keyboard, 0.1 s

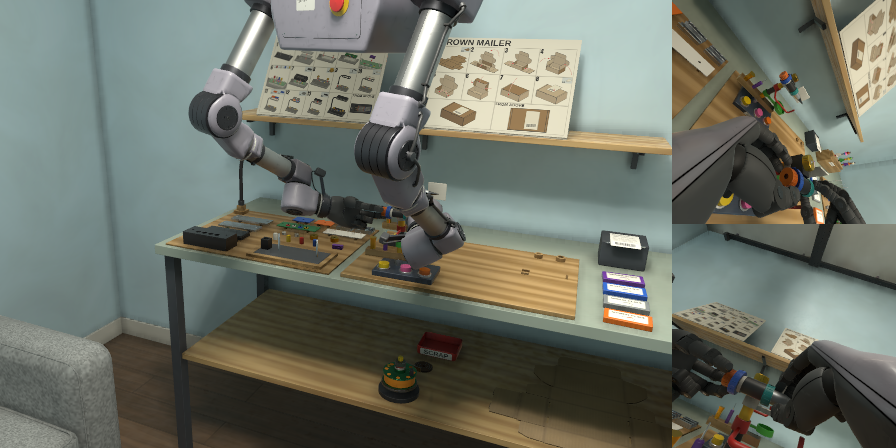R 205 416 1395, 2 44 90, 21 -88 42, 13, tips 15 33 124, 22 61 125, 5 60 125, -12 43 56, -28 41 51. L 126 417 1437, 90 -2 -43, -40 -41 -82, 27, tips 14 -25 125, 22 -67 125, 5 -67 125, -12 -42 58, -28 -40 52. Base. Camera 1377, 1 30 95, 100 -2 0

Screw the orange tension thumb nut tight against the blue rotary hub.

R> x13 L> k7 j3 ring 0 1 1 little 0 -1 2
